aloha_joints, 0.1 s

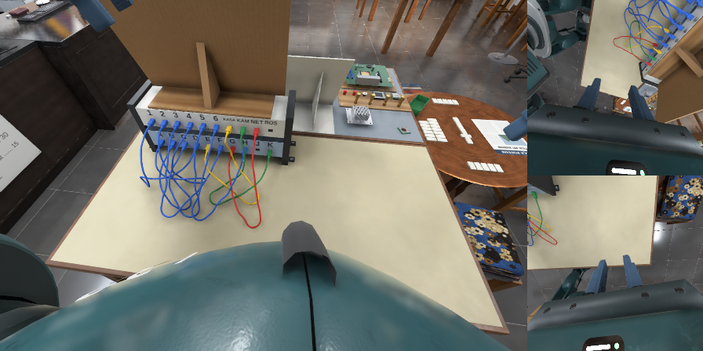R joints 111 71 -82 120 -76 104 -139, 376 -301 398, 16 3 -99, 17 -99 0, 29. L joints 138 59 -99 104 -47 96 -26, 368 214 514, 6 -34 -94, 98 18 0, 50. Torso joints 471. Base. Head 8 52. Camera 104 10 592, 61 9 -79, 14 -99 0
[2.408, 1.024, -1.731, 1.819, -0.819, 1.673, -0.459, 0.46, 1.938, 1.245, -1.426, 2.088, -1.322, 1.808, -2.426, 0.26, 0.471, 0.000, 0.000, 0.000, 0.140, 0.908]

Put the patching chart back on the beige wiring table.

[2.401, 1.037, -1.743, 1.844, -0.829, 1.653, -0.461, 0.46, 1.925, 1.255, -1.436, 2.102, -1.336, 1.790, -2.427, 0.26, 0.492, 0.000, 0.000, 0.000, 0.140, 0.908]
